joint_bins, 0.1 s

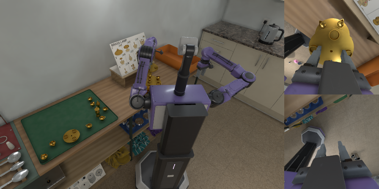R joints 118 68 78 109 -31 -125 60, 458 -306 1029, -1 0 -100, 42 -91 0, 42. L joints 149 -11 9 76 30 -86 108, 560 117 1057, -1 0 -100, 94 -33 0, 67. Torso joints 697. Base. Camera -675 296 1832, 74 -8 -67, -7 -100 4

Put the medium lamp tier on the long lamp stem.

128 126 128 128 128 128 129 114 127 129 128 128 128 128 127 216 128 128 128 128
